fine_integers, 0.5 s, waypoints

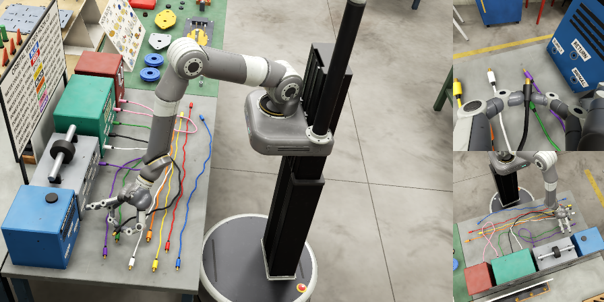R 614 292 75, 47 47 -75, 81 -57 15, 10, tips 0 -20 157, 30 126 156, 0 14 160, -30 124 158. Base. Camera 465 1417 1490, -13 -73 -67, -99 8 9
61429,29245,7467,-24142,-13395,-10097,1020,0,-1970,15739,3034,12628,15553,0,1379,16009,-3034,12358,15808,0,0,0

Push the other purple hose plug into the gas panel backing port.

57940,22521,4471,-22150,-15518,-9427,0,0,-331,14765,3034,12570,15598,0,-1218,14218,-3034,12392,15780,-1,0,-2
